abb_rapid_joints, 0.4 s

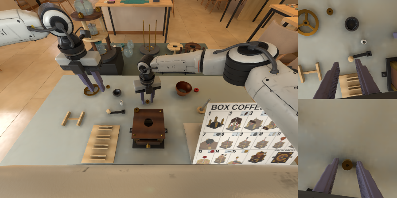R joints 87 3 -111 67 -85 70 -130, 502 7 17, 0 0 -100, 25 -97 0, 42. L joints 103 49 -101 103 -82 87 -128, 461 234 179, 0 0 -100, -1 -100 0, 38. Torso joints 399. Base. Head 0 54. Camera 143 0 537, 58 0 -81, 0 -100 0
T_ROB_R: MoveAbsJ [86.9,2.6,-110.8,67.1,-84.7,69.5,-130.3], vmax, fine, tool0;
T_ROB_R: g_MoveTo 41.9;
T_ROB_L: MoveAbsJ [102.9,48.8,-100.6,102.8,-81.9,87.3,-127.6], vmax, fine, tool0;
T_ROB_L: g_MoveTo 38.3;
Set_torso [398.6];
Set_base [0.0,0.0,0.0];
Set_head [-0.1,54.3];

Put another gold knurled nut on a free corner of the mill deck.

T_ROB_R: MoveAbsJ [86.8,2.9,-110.8,67.2,-84.8,69.2,-130.1], vmax, fine, tool0;
T_ROB_R: g_MoveTo 3.4;
Set_base [-0.3,0.0,0.0];
